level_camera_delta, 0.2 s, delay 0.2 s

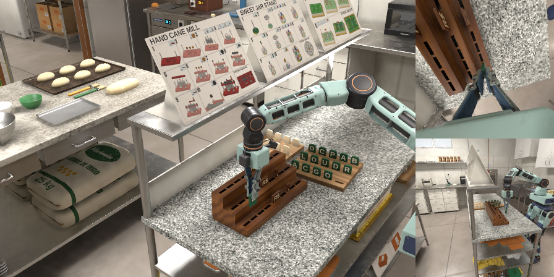R 122 885 1234, 0 100 0, 69 0 -73, 8. Base. Camera 1046, -2 48 88, 100 4 0

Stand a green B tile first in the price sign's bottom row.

R480518489500491502492 B500500500
